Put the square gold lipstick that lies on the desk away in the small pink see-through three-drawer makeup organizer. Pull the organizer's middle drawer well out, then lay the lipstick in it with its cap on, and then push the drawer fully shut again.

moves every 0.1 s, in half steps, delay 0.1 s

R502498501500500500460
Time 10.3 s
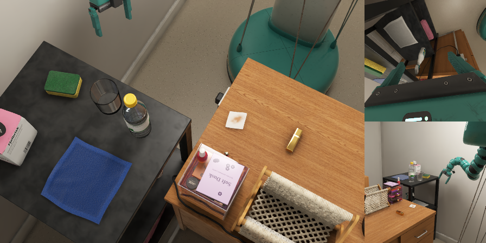C570 R435801441502591459568528568110e471755506

R507498498497496503460
R514502492493490506460
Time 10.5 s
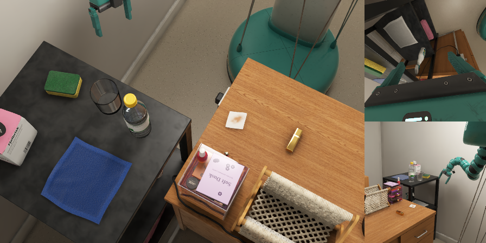C570 R435801441502591459568529568110e471755506

R527508481489478513500
R541514467480466522460
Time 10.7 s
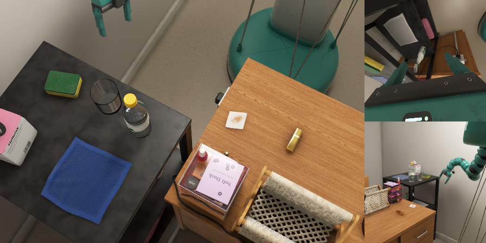C570 R437802440502590457563532570085e472756507

R557522454474454533468
R571528444468444543500
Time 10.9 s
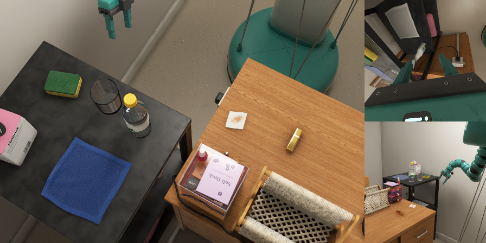C570 R442804436500587450549543576056e474760509

R579528436465440551500
R581526435464444554500
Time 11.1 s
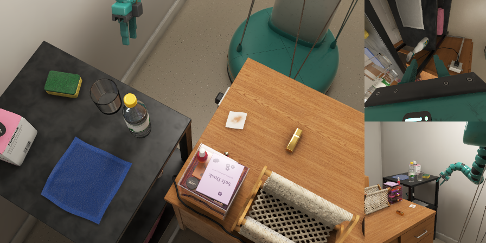C570 R449807429498580440524558577043e479767512

R582526433465448557500
R583524431468454559500e564554512
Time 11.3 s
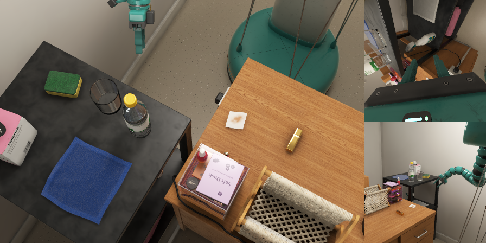C570 R457809422495571430496570571043e486774514

R581520431470462559500
R581518431473468558500
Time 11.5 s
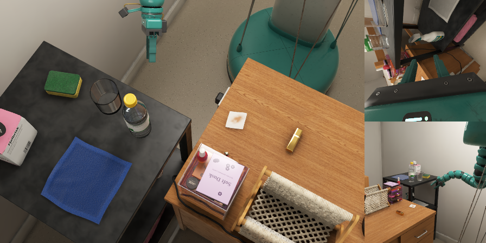C570 R466812415493562422470573561043e493780515

R580516428478474556500
R579514426481478553500
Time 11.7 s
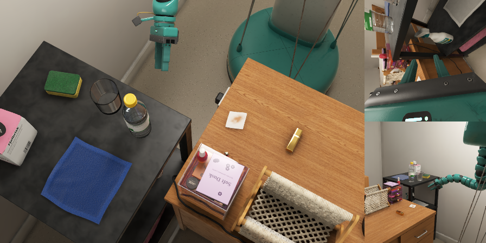C570 R474814408490553416449570550043e499784514

R579510426487482549500
R579510426493488545500
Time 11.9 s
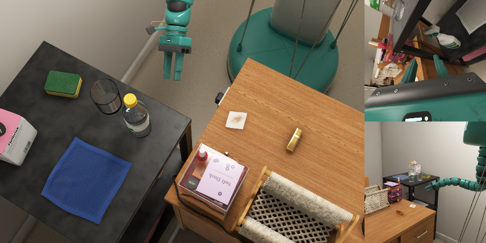C570 R481816400487546412433562542043e503788511

R575506424499492540500
R573502423505496536500
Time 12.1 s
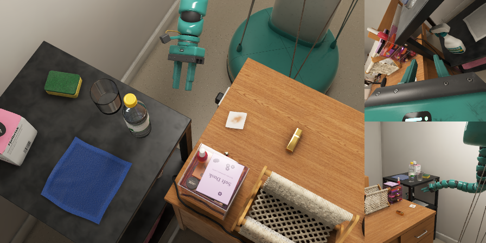C570 R489817392484542411423551538043e508792505

R571502423512498530500
R569502424518500524500
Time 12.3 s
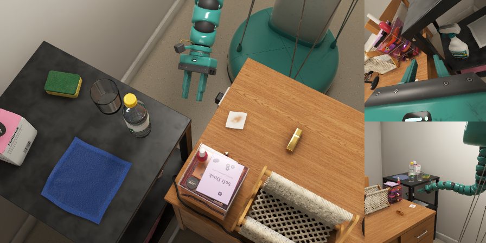C570 R497817383480542412417540538043e516796497

R566500425524502520500
R566496425529502518500e555476388
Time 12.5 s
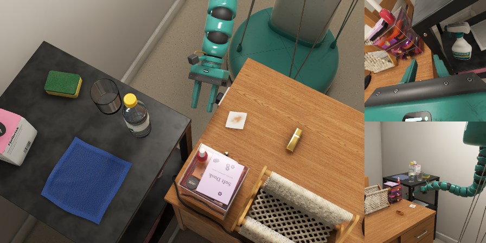C570 R504818375476547415414530541043e524798487

R566498425534504513500e551462380
R564494424536504512500
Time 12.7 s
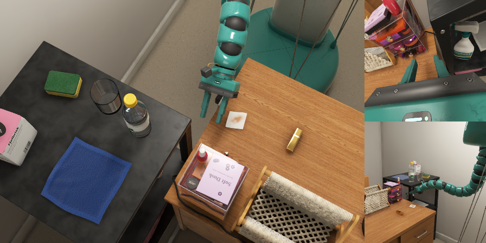C570 R511818367473554421413520544043e530796475

R560494433537504510500
R552494443534504507500
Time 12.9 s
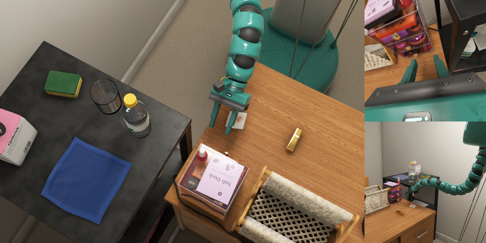C570 R517818358469563429413511547043e536791462

R539492460525504503500
R525496475516502502500
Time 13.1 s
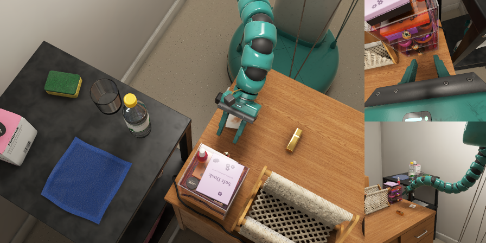C570 R522817353467570436413504549043e542785450

R513498490
R506496496504500501500
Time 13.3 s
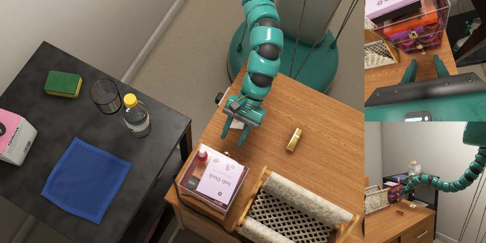C570 R524817351466573440413500550043e545782444

R503496499
hold
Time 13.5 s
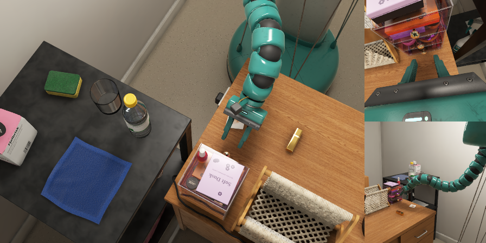C570 R524817350466573441413500550043e546781443

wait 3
R502498501
R504498501
R504496501
hold
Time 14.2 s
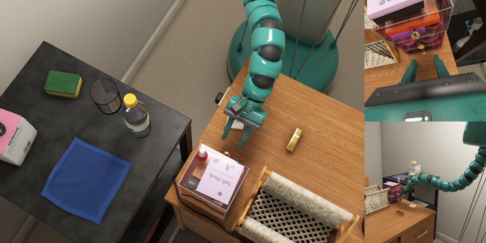C570 R524817350466573441413500550043e546781443

hold
R500500500
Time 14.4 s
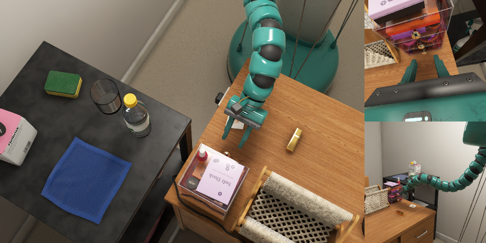C570 R524816350466573441413500550043e546781443

R500504494
R497510486
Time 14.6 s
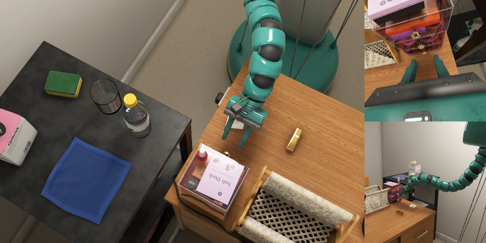C570 R524817350466573441413500550043e546781443

R495516474
R490522466501500498500
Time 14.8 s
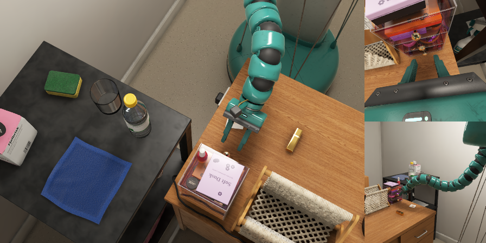C570 R524818348466573441413500550043e546780441

R486524464
R486516464
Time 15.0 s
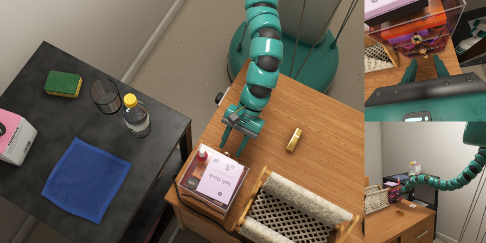C570 R522821344466573441413500550043e547779438

R488512476
R491504484500500500460
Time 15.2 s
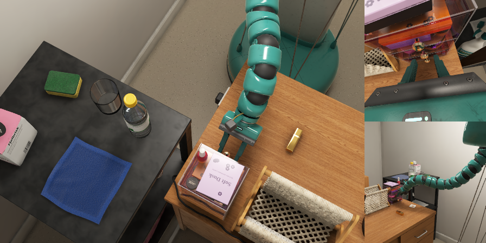C570 R521823340466574441413500550043e547777434

R495498491500500500460
R499498497499500502460
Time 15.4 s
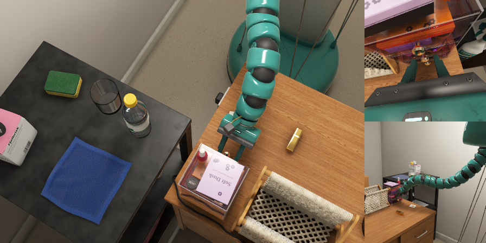C570 R520823338466574441413500550043e547776432

hold
R502500501
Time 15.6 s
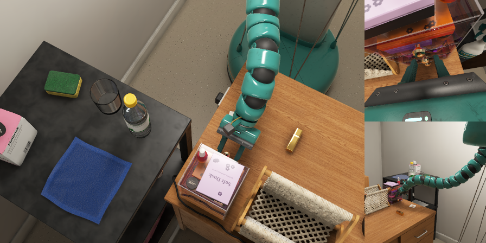C570 R520823338466573441413500550038e547776432

R502500501500500500474
hold
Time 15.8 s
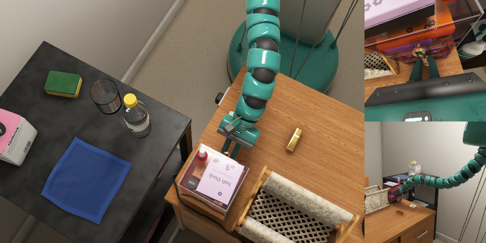C570 R520823338466573441413500550016e547776432

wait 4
R504500506
R508500512
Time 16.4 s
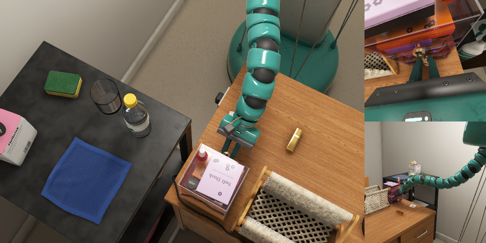C570 R520823338466573441413500550016e547776432

R516500524
R523500535
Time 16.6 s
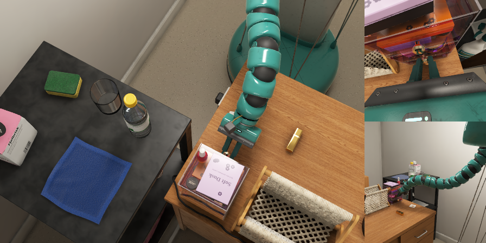C570 R520823340466573441414500550016e547777433

R528500543501500498500
R530500548
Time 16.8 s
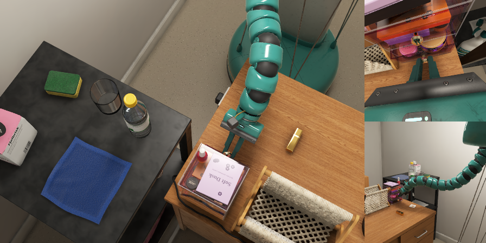C570 R523823344465573441414500550016e547779436

R532498551
R532498551
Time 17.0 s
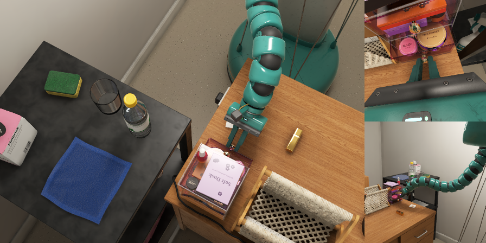C570 R526823349465573441414500551016e548782441

R529498546
R526498538
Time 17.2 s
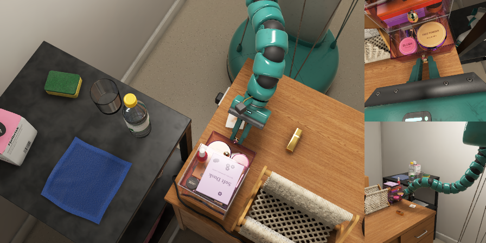C570 R529823354466573441414500551016e549785446

R519498527
R513498516500498500524
